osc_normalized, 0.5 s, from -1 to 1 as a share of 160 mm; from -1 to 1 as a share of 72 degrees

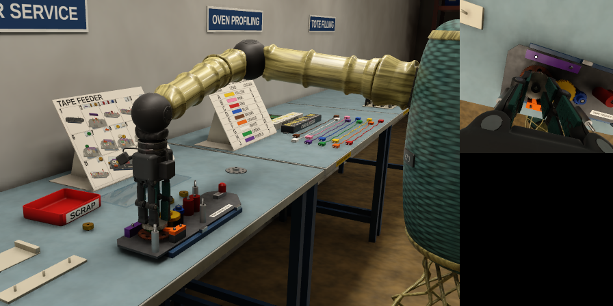R 745 -23 76, 0 0 -100, -46 -89 0, 30. Base. Camera 550 985 488, 3 -97 -25, -100 -3 2

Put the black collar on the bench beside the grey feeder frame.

[0.000, 0.004, -0.002, 0.000, 0.000, 0.000, 0.84, 0.000, 0.000, 0.000]
